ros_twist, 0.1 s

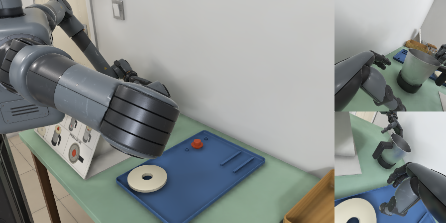R 376 -62 101, 0 0 -100, 44 90 0, 53, tips 17 12 124, 27 81 125, 6 81 125, -13 40 67. L 432 279 81, -27 -79 -55, -92 38 -8, 96, tips 17 13 122, 29 -106 123, 6 -107 125, -13 -40 66. Base. Camera 140 -845 618, 29 84 -45, 94 -35 -4

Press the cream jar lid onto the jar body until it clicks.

right_twist: {linear: {x: -0.055, y: -0.057, z: -0.062}, angular: {x: 0.01, y: 0.00, z: -0.27}}
right_gripper: {position: 0.052}
right_thumb: {thumb_x: 0.000, thumb_y: 0.000, thumb_z: 0.000}
right_index: {index_x: 0.000, index_y: 0.000, index_z: 0.000}
right_middle: {middle_x: 0.000, middle_y: 0.000, middle_z: 0.000}
right_ring: {ring_x: 0.000, ring_y: 0.000, ring_z: 0.000}
left_twist: {linear: {x: 0.000, y: 0.000, z: 0.000}, angular: {x: 0.00, y: 0.00, z: 0.00}}
left_gripper: {position: 0.096}
left_thumb: {thumb_x: 0.000, thumb_y: 0.000, thumb_z: 0.000}
left_index: {index_x: 0.000, index_y: 0.000, index_z: 0.000}
left_middle: {middle_x: 0.000, middle_y: 0.000, middle_z: 0.000}
left_ring: {ring_x: 0.000, ring_y: 0.000, ring_z: 0.000}
cmd_vel: {linear: {x: 0.000, y: 0.000}, angular: {z: 0.00}}
